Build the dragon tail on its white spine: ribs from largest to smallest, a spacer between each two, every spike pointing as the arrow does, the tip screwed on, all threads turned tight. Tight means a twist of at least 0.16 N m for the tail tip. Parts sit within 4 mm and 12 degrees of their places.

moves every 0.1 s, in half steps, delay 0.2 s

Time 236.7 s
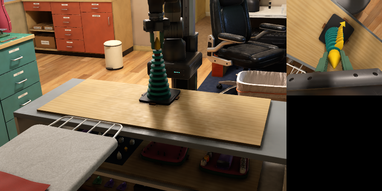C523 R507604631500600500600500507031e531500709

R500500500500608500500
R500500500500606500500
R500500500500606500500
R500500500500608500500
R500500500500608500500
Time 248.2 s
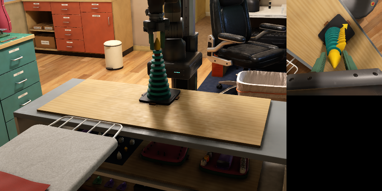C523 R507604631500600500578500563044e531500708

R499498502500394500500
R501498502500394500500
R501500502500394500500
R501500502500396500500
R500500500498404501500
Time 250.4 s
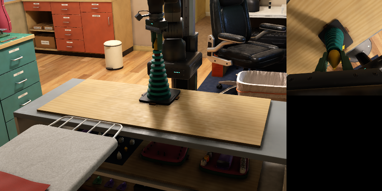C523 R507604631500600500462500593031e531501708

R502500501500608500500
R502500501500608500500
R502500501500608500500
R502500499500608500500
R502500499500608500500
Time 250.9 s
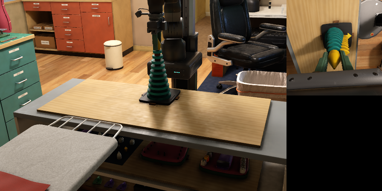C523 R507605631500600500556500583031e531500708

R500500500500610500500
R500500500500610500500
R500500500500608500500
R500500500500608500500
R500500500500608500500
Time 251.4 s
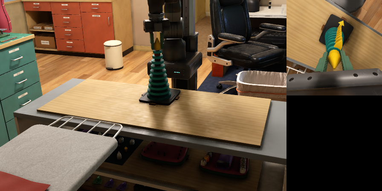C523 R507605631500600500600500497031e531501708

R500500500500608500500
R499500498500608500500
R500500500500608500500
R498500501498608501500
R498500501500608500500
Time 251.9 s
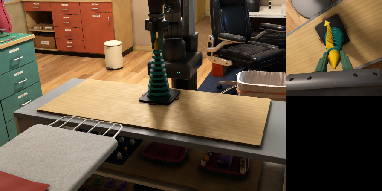C523 R507605631500600500552500414031e531501708

R498500501500608500500
R498500501500608500500
R498500501500608500500
R498500501501606502500
R499500502500600500500
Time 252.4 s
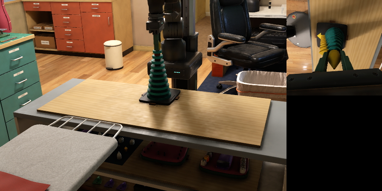C523 R507605631500600500456500410031e531501708

R499500502500588500500
R499500502500554500500
R500500500500522500500
hold
hold
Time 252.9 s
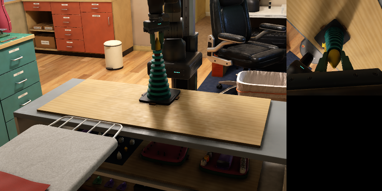C523 R507605631500600500413500450031e531501708

R500500500500502500525
hold
hold
hold
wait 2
R499496504
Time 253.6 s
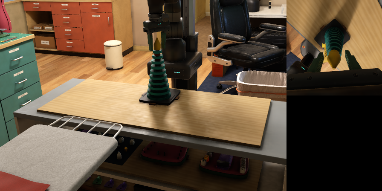C523 R507605631500600500413500451056e531501708

R499488504
R501478502
R500458500
R501440502
R501430504
R501428502
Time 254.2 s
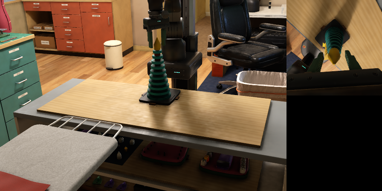C523 R507598631500600500413500451056e532499712

R500434500
R499446502
R499462502
R501476502
hold
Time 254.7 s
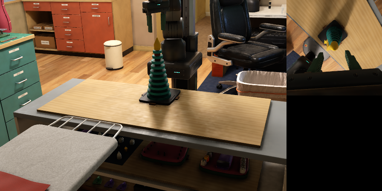C523 R507582631500600500413500451056e532498717

hold
hold
hold
hold
R499500502
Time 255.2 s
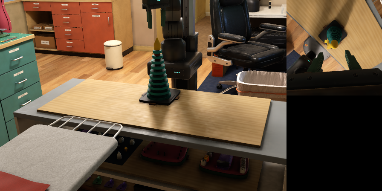C523 R507580631500600500413500451056e532498717

hold
hold
hold
hold
hold
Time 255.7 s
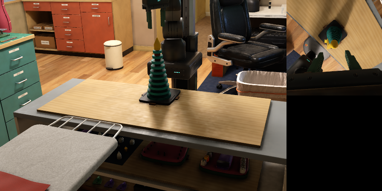C523 R507580631500600500413500451056e532498717

done
